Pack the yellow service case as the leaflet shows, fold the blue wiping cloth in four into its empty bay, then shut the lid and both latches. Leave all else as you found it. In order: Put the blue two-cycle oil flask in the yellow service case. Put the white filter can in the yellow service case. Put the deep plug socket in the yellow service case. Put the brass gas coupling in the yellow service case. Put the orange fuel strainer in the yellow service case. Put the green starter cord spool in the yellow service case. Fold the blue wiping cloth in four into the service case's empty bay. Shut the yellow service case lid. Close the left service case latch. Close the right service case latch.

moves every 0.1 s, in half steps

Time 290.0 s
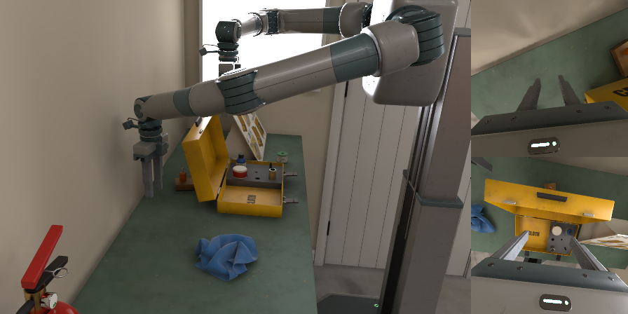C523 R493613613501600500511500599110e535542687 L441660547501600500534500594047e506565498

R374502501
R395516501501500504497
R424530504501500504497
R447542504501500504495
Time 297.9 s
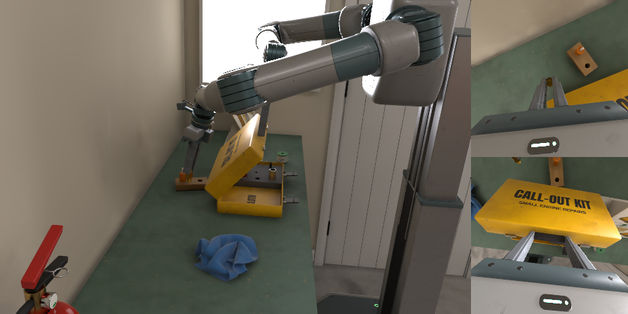C523 R526629607490599501512500599080e540554690 L464655575476597510537500593015e506564494

R466476503500500500500 L487492350
R438460506499500498500 L496492352
R439462506 L522494358
R453472504500500500500 L550494371
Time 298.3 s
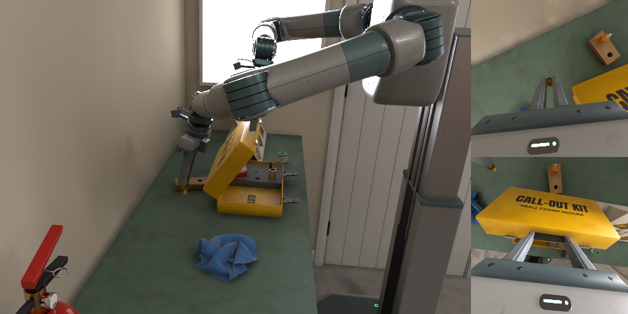C523 R518624608492600501512500599080e539551690 L464654551476597510537500593015e510561473

R450476505500500500500 L588496396
R423470508499500498500e487468489 L618494421
R395468511501500496500 L637496449
R379472514501500496500 L645498470
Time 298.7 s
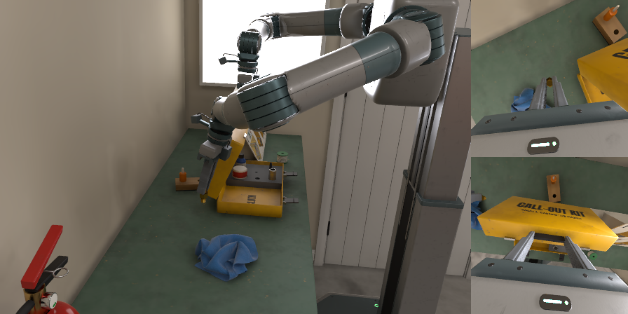C523 R506620610494600501511500599080e537546690 L482654539475596510537500593015e518560456

R373484513499500496500 L647500492
R373494513499500496500 L644500513
R375506513501500496500 L635498547
R379516514501500496500 L620498578
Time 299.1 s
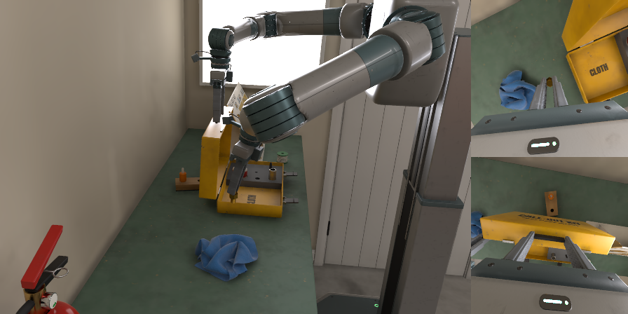C523 R486619612499600500511500599080e533545684 L504654542476597509537500593015e521565453

R391522510499500496500 L593498608
R409524510e469510444 L569498626
R439518506500500500500 L547496638
L539496645
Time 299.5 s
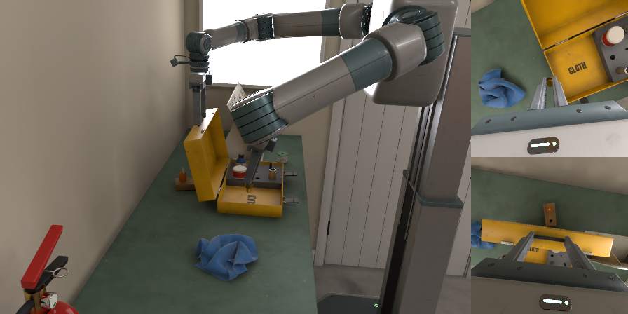C523 R471623614501600500512500599080e529546676 L515654564476597509537500593015e514574477

L533496646
L531496647502502499500
L529496648
L529498648
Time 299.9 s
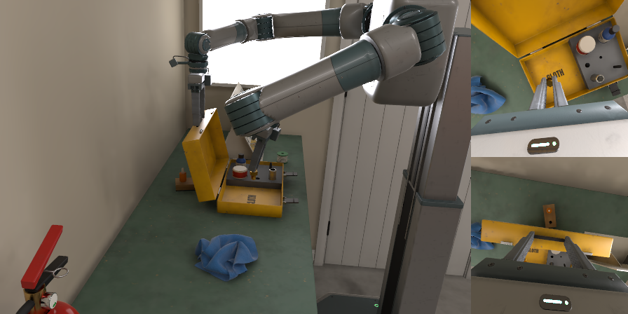C523 R471623614501600500512500599080e528546675 L519654585477597509537500593015e511578495

L529498648
L528498646
L529502641
L527512632
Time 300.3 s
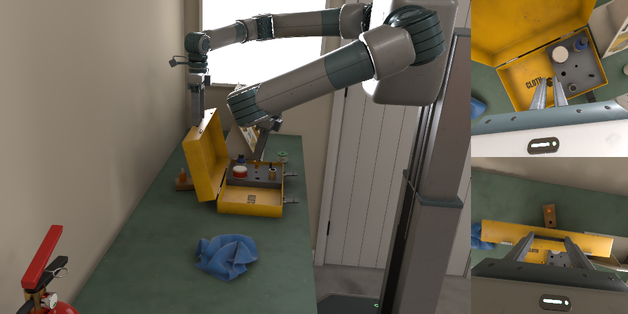C523 R471623614501600500512500599080e528546675 L523655609477597509537500593015e512580520

L520534600
L515556562
L507574527
L503578505
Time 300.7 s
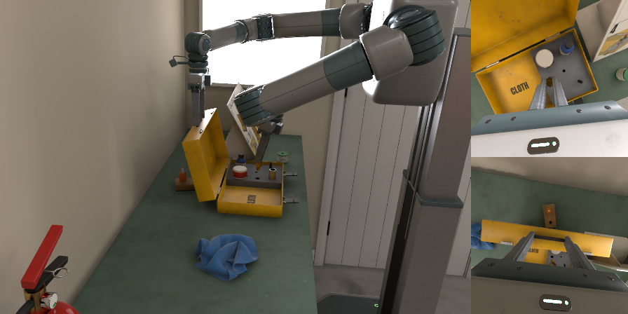C523 R471623614501600500512500599080e528546675 L525664620477597510537500593015e517584533

L502556499e519534501
L501530498
hold
L501500498
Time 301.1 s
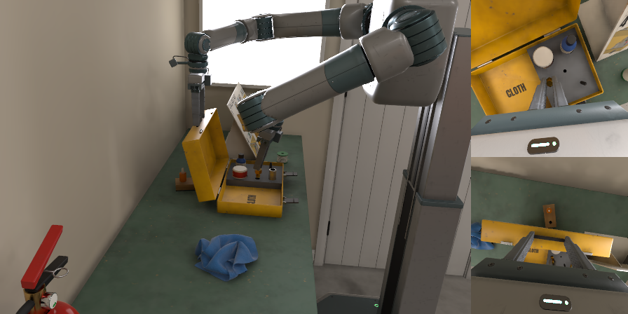C523 R471623614501600500512500599080e528546675 L525670620476597510537500593015e519588533

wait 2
L501500498
L501504498
L501510498
L501512498
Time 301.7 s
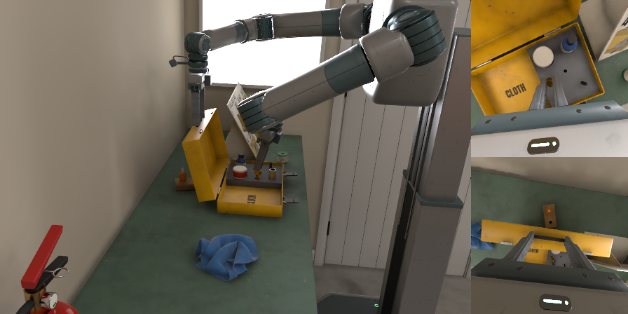C523 R471623614501600500512500599080e528546675 L525671620476597510537499593015e520589533

L501512498
L501512498
L501514498
L503514497
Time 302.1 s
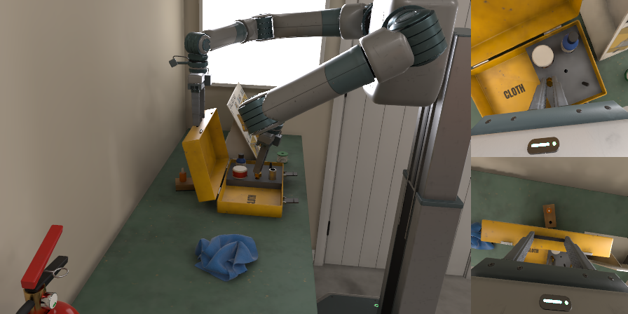C523 R471623614501600500512500599080e528546675 L525673620477597510537500593015e520590533

L501514498
L501512498
L501512498
L501510498
